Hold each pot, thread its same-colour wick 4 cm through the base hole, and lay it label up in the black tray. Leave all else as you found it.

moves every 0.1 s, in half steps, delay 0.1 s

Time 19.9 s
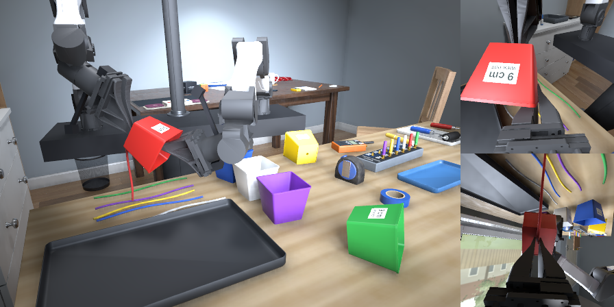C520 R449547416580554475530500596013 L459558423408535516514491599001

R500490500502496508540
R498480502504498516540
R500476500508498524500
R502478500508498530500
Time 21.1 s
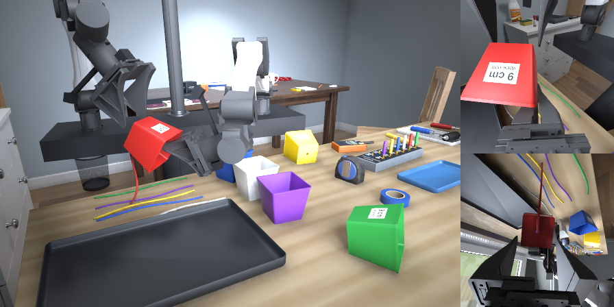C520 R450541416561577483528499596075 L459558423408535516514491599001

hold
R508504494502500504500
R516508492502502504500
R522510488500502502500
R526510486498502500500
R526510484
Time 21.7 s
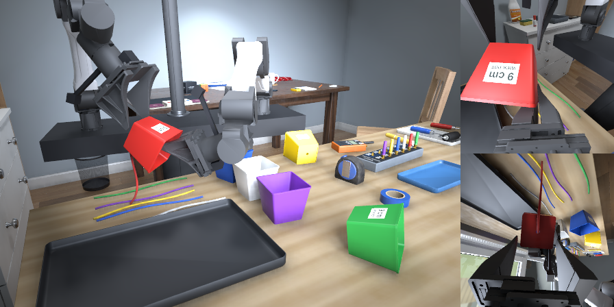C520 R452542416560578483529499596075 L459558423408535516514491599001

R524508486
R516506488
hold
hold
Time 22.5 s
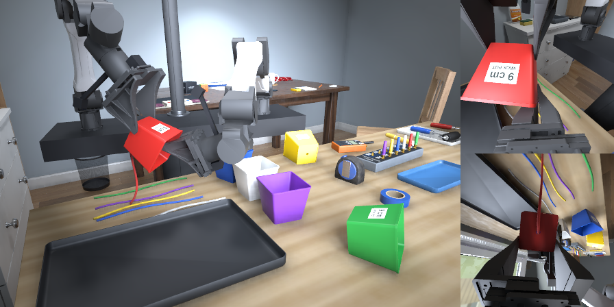C520 R456544415560578483529499596067 L459558423408535516514491599001

hold
hold
R506498490496502500490 L496506502502500504521
hold
R506500490498502500490 L496506504
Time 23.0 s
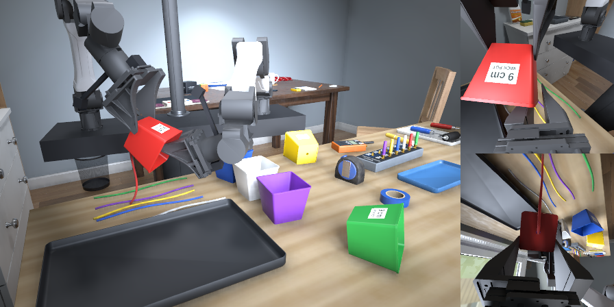C520 R456544415560578483529499596065 L459557423407534516514491599022

R506500492
hold
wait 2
R500482488500508502500 L516510498500502494500
R496466480502516504500 L540516494498502488500
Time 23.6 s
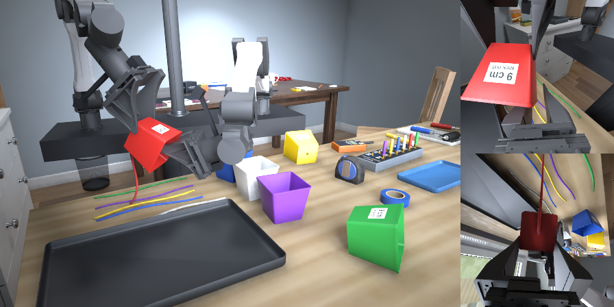C520 R456544415560578483529499596065 L459558423407534516514491599022

R514460468504526506500 L562516490498502482500
R532466458504534506500 L580514488496502478500
R542474444500540508500 L574510496482506468500
R544482436494542508500 L556506508470514462503
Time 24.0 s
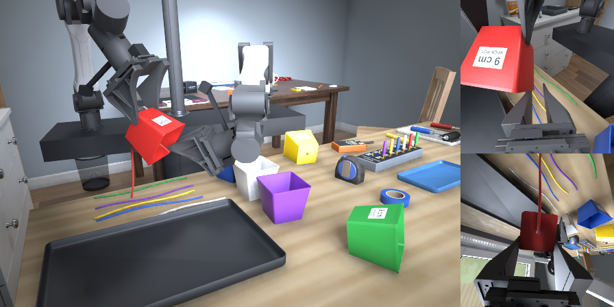C520 R459538411555581479542495591065 L468557421411543516515493599022

R548484426488546506500 L534514524466522456500
R554480414480548502500 L522512530462528456500
R567472400470548496500 L514502532460532456500
R575470392466548490500 L506490528458536458504
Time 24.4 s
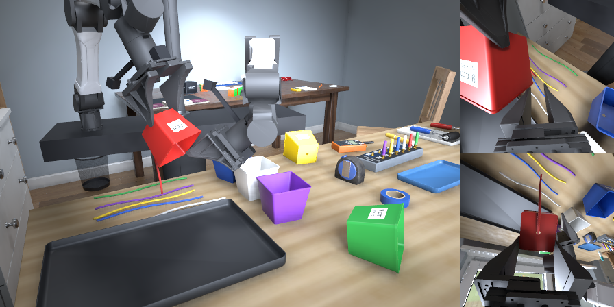C520 R468539409543587474563492578065 L477562422428568511525511596025

R579482402472542486500 L504488520458536458500
R575500408478534484500 L514492510458532456500
R571520408476524482500 L528496502458530454500
R559536408472518480500 L538496498458528454504
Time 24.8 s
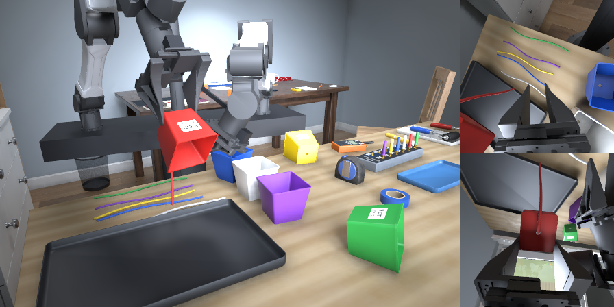C520 R482536389537577447583498556065 L481563426457590502554524581029

R544550412474514484500 L542494494460528454500
R536562420478514486500 L544490494462528450500
R526578430484514490500 L542486492464528450500
R520586434486514490500 L544482492466528448503
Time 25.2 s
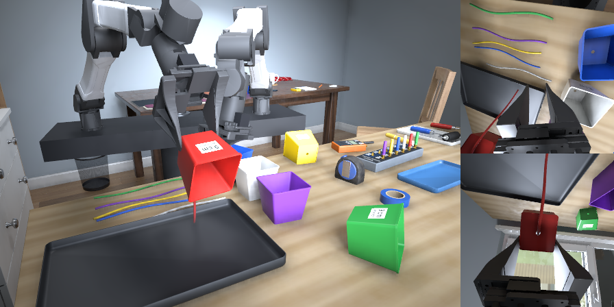C520 R489544375539565434587498549065 L488565425483598487572521566033

R512588442488512494500 L548484492466526446500
R506580452490512496500 L548486492468524446500
R504562464494510496500 L544490494474522452500
R506544470494506494500 L538492494480518460500
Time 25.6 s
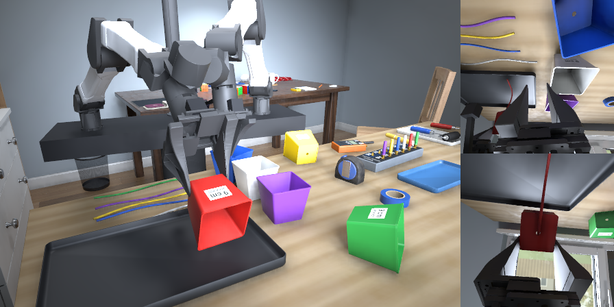C520 R492561366536559428590498544065 L498565425516594468587502549036

R504522478 L530498498484514468500
R502508484496504496500 L520500498488510476500
L510496498
L502488496494504496500
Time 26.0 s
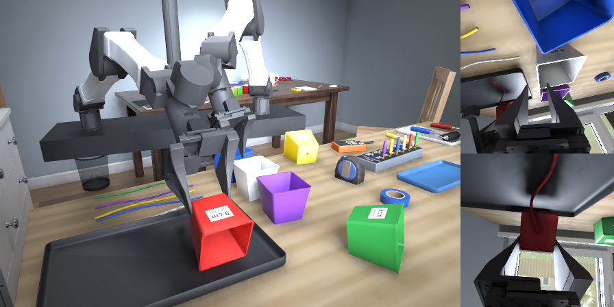C520 R493566363536557426591498542065 L505568425534585459590485541036

hold
hold
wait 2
R500508492498504498509
hold
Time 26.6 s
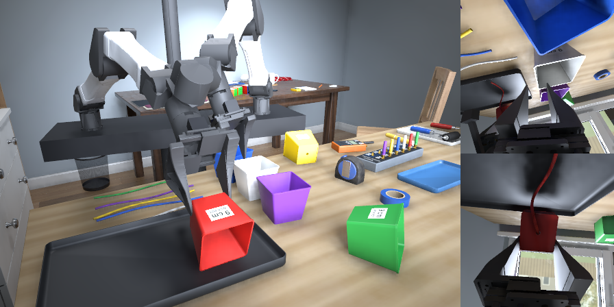C520 R493566363536557426591498542065 L505568425534584458590484541036

R498508490498502500509
hold
R500508494500502498509
hold
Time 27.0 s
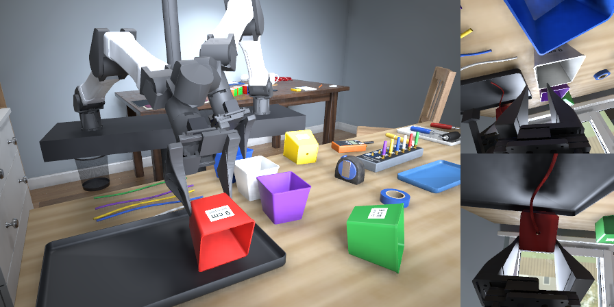C520 R493566363536557426591498542068 L505568425534584458590484541036

hold
R500508494498502500500
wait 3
R498520496500500502500 L506510494496502498500
R498534500 L512534492500500496500
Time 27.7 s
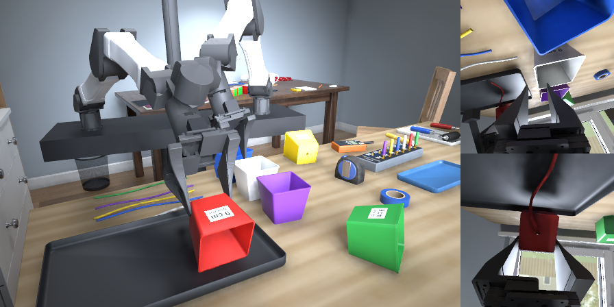C520 R493566363535557426591497541068 L506568425534584458590484541036

R504542502500498502500 L512546492
R502542502500498502500 L514554492
R500534502498498500500 L514554496502500498500
R498524504494500500500 L510552504504502500464
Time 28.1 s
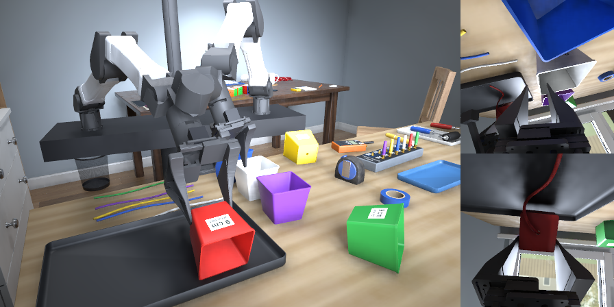C520 R494570363536556425591497542068 L507575423534584457590484541036

R496526512494500500500 L508538506
R492522518496500500500
R490516522496500500500 L504518502504500500500
R492506522494500498500
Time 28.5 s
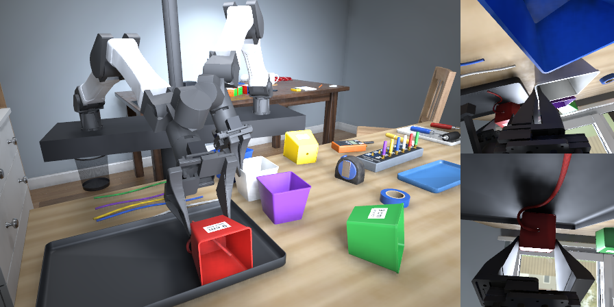C520 R492577366536553424591498542068 L507577423534584457590484540001

R492504518492500498500
R492508518494498500500
R494510518
R494514518500500502500
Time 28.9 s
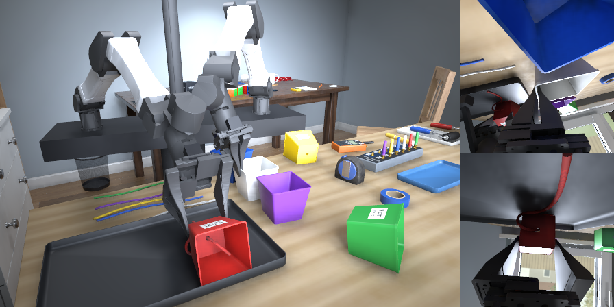C520 R492577367538548421591497542068 L507577423534584457590484540001

R494514516502500504500
R494514516504498504510
hold
hold
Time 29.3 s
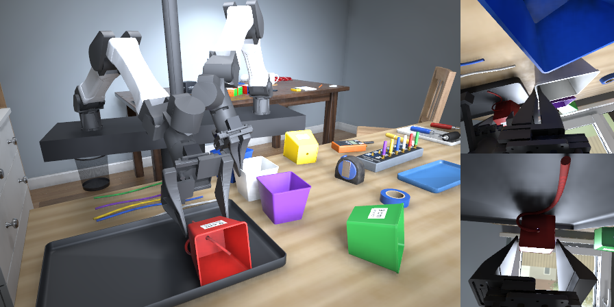C520 R491579368538548421591498542075 L507577423534584457590484540001

hold
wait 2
R494490518500500500500 L498480496498498508500
R488480530498502498500 L498438490492496512500
R482468546 L502402490488490522500
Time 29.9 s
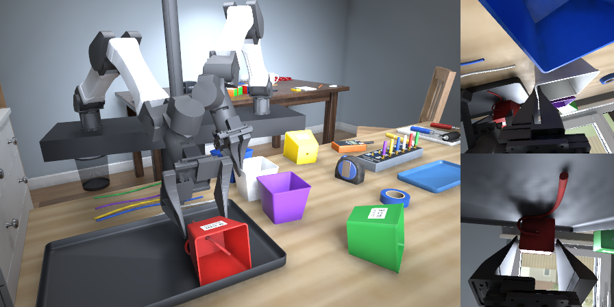C520 R490579370538548421591498542075 L507576423533584457590486541001

R480454554500498500500 L506376490484484530500
R482456556504482512500 L512370488482480538500
R490464550508464524494 L516382490486478542500
R500464542508454530500 L520408492490476546500
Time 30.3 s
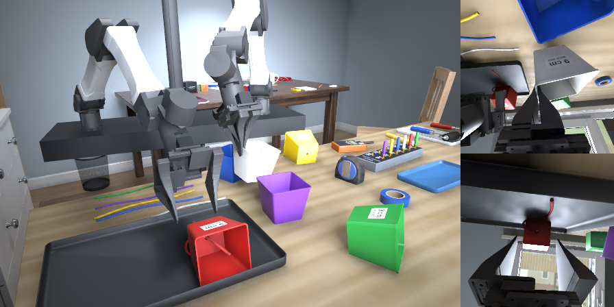C520 R485576380539553425588502548075 L509559423521587455586505550001

R510458534508450528485 L522430494494476546500
R516454526508448524500 L520442494494476546500
R520450524506444520490 L514446488494476546500
R510454522504444518500 L504454480490478544500
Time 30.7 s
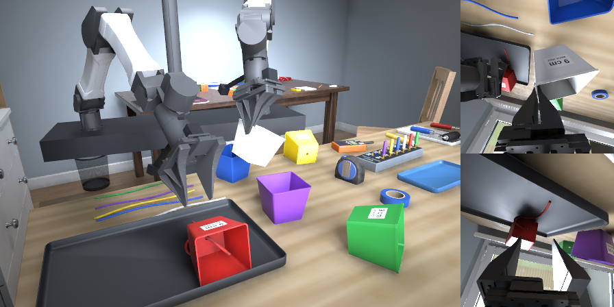C520 R486574387548566443568513572060 L513550422504589454574528561001

R502460520502444518491 L498466470488478546500
R492474522504444516500 L496480462488478546500
R488492526504444514491 L502486462490480546500
R484504532506442512500 L512468468490482546500
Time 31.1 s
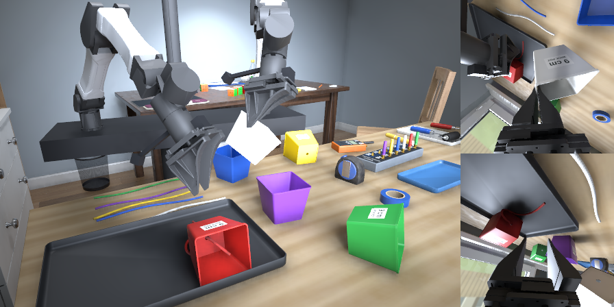C520 R486572393555576467534515593041 L513546417485585449552550569001

R484514538508442510493 L522450478490482546500
R480526546512442508500 L528444488492484542500
R474544556514444506500 L530442496494486538500
R470556560518450506500 L526440498492490530500
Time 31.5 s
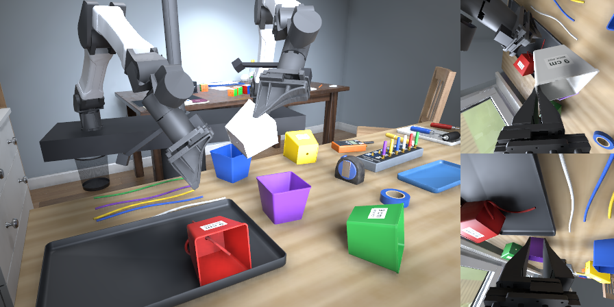C520 R483573401558581493494513599025 L516539412468575442527566571001

R470562562520458506500 L520444498492494520500
R470564560522470506500 L512456498492496512500
R472556552520480506500 L506462498492498506500
R478540536
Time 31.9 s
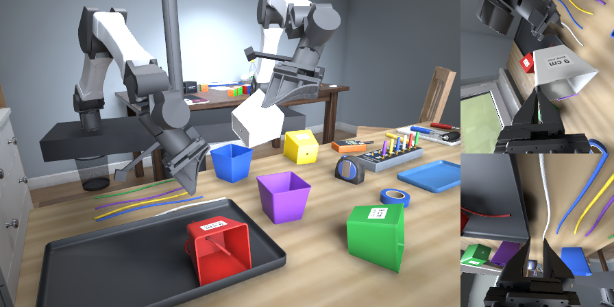C520 R478581411554582517466503594025 L520534412460570441513568572001

R486526522510496504500
hold
hold
hold
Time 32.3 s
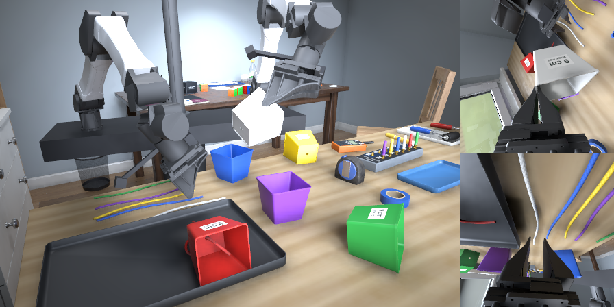C520 R476585415552582523462498593025 L520534412460570440513569572001

R506518502502500500500
R514524500502502498500
R508538500504502498500
R504544506504500500500
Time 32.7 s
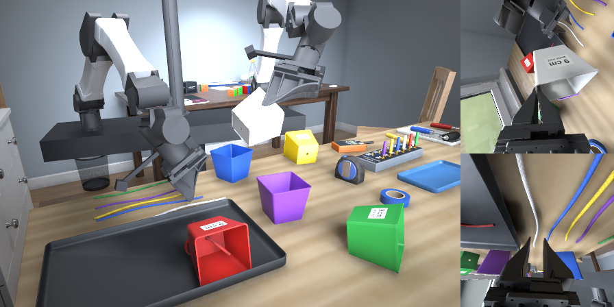C520 R477587415552582523463497593025 L520534412460570440513569572001

R504540508504500500500
R502532502
hold
R504528506502498500475
hold
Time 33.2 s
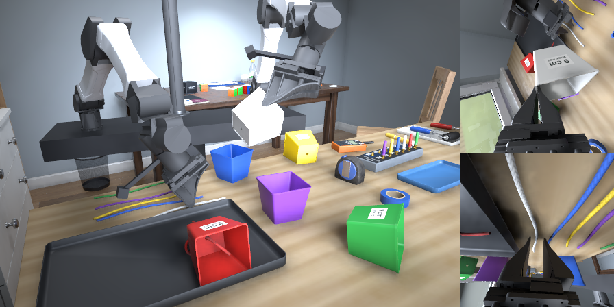C520 R477591415552582524463496593025 L520534412460570440513569572001

hold
hold
hold
hold
R500494498500506492500 L498498498498500512500
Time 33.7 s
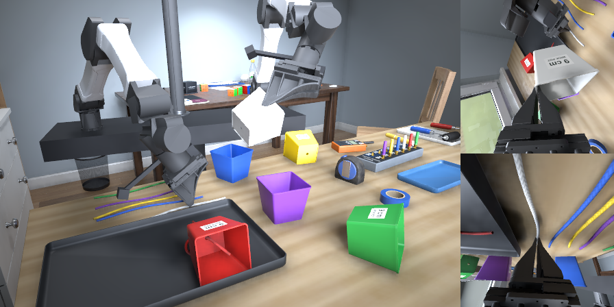C520 R478591414553582523463498593002 L520534412460570440513569572001

R504460486496512484500 L496522500504500522500
R510436490494512474500 L494538500508500532500
R518418490490512462500 L496548504510500540500
R522410490484510456500 L498556512514500546500
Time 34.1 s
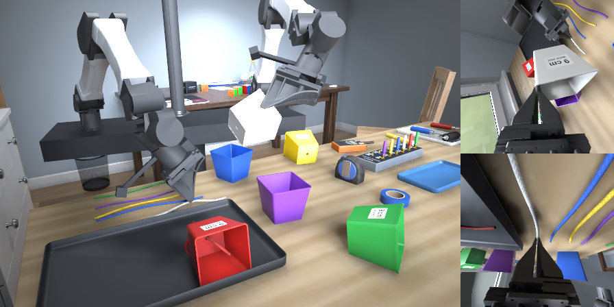C520 R478586414562576519469502595002 L519536412450564442503569572001

R524412490482510456500 L502556520516500548500
R522412492482510456500 L506550526514500548500
R516416496484510460500 L510540530512502548500
R508414498484510462500 L514534532512504546500
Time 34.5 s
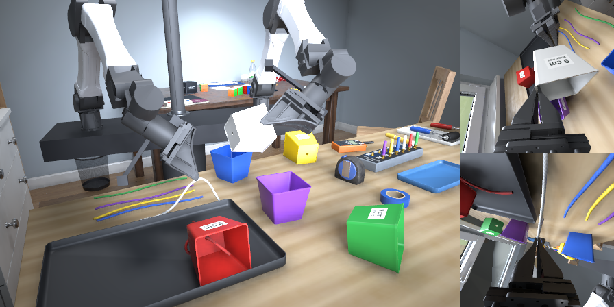C520 R483569412584554505480522595002 L519546417430548447481559579001

R504408498484510462500 L516530534512504546500
R500402502482510462500 L510526534512504542500
R496398508482508462500 L502520532512504538500
R492402518482504464500 L494514524510504528500
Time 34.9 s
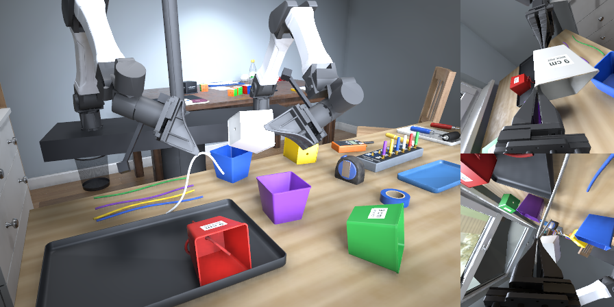C520 R483555412593535495492534594002 L521549422419533452470548583001

R488410524484502466500 L490510516508504522500
R486428526486500474500
R488448522490498480500 L500508506504502508500
R492468514
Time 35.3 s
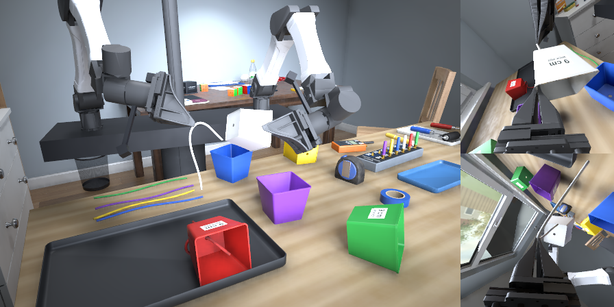C520 R482540417599515491501544590002 L520549424415525454467542584001

hold
hold
hold
hold
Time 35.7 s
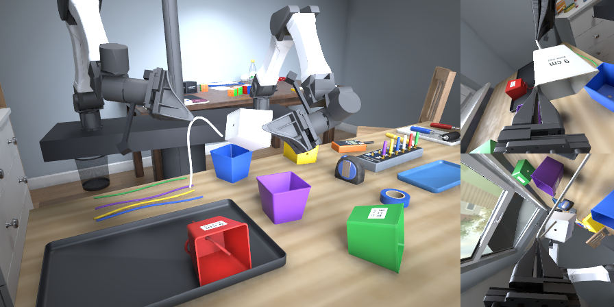C520 R481540417599514492502545589002 L520549424415525454467542585001

hold
hold
hold
hold
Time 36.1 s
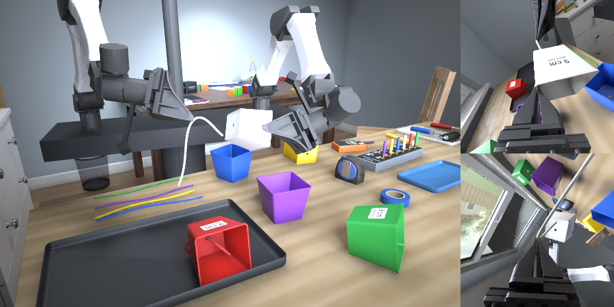C520 R481540417599514492502545589002 L520549424415525454467542585001

hold
hold
hold
hold
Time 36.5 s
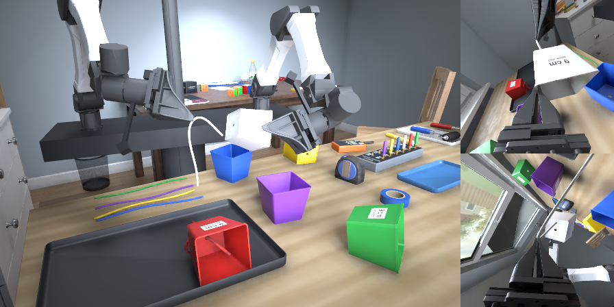C520 R481540417599514492502545589002 L520549424415525454467542585001

hold
hold
hold
hold
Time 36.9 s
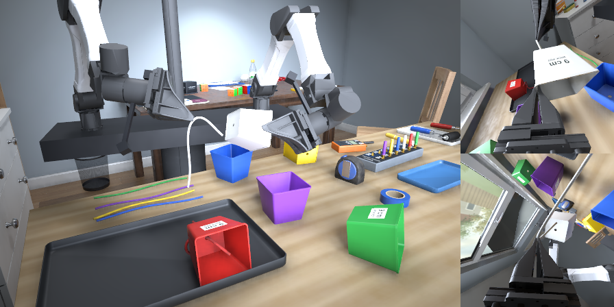C520 R481540417599514492502545589002 L520549424415525454467542585001

hold
hold
hold
hold
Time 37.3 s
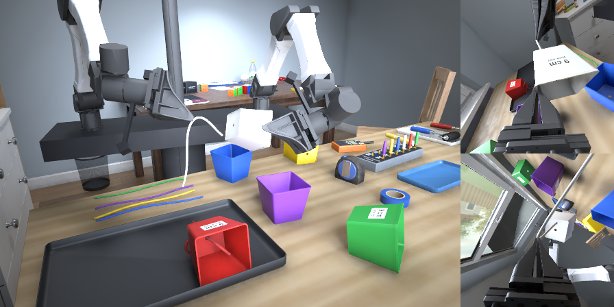C520 R481540417599514492502545589002 L520549424415525454467542585001

hold
hold
hold
hold
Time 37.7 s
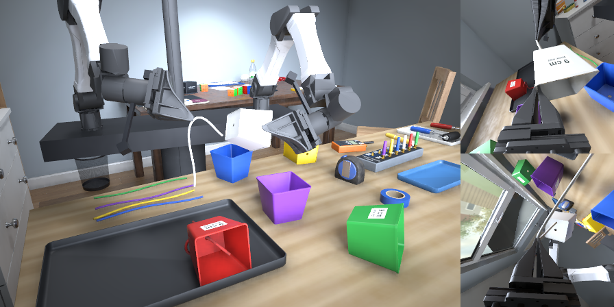C520 R481540417599514492502545589002 L520549424415525454467542585001

hold
hold
hold
hold
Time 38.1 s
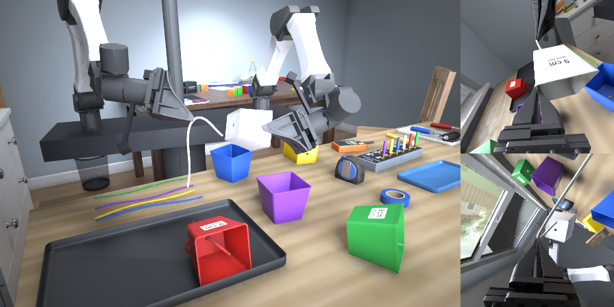C520 R481540417599514492502545589002 L520549424415525454467542585001

hold
hold
hold
hold
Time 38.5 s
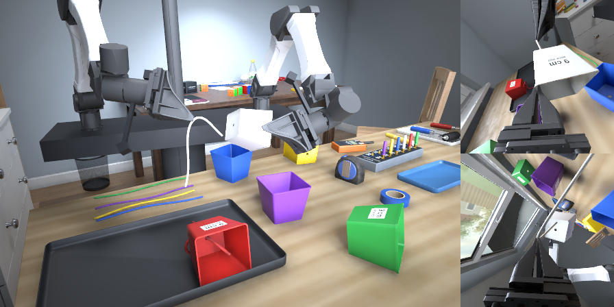C520 R481540417599514492502545589002 L520549424415525454467542585001

hold
hold
hold
R502496504502502494500
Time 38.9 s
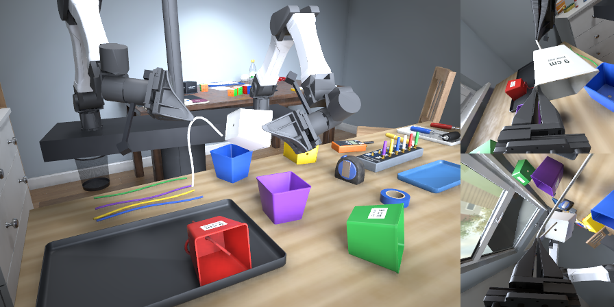C520 R481540417599514492502545589002 L520549424415525454467542585001

R508500506506504492500
R512498504508504488500
R516500508508502486500
R514504510510502488500
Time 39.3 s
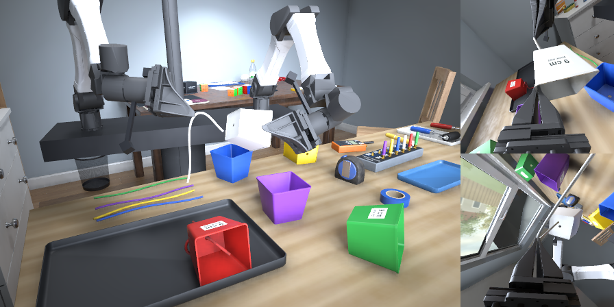C520 R483537417599507490506543590002 L520549424415525454467542585001

R510508510510502492500
R508508510506500496500
R506510508504498498500
R504510506
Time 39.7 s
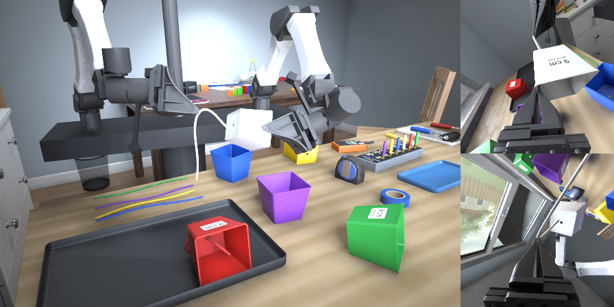C520 R485536419599502490509539592002 L520549424415525454467542585001

hold
hold
hold
hold
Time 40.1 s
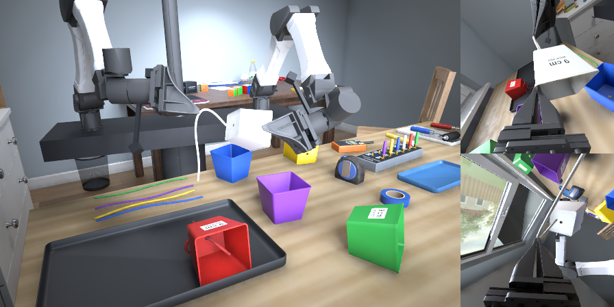C520 R485536419600501490509539592002 L520549424415525454467542585001

hold
hold
hold
hold
